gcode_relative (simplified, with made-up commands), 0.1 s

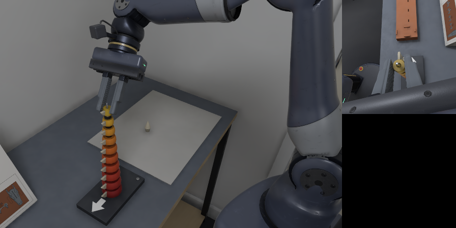R 401 310 291, -41 51 -75, 79 61 -2, 20. Base. Camera -69 516 661, 62 -51 -60, -58 -81 8

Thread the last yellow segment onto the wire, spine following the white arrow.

G91 G1 X-0.1 Y0.3 Z-0.5 A0.0 B0.0 C-0.3 S36.7
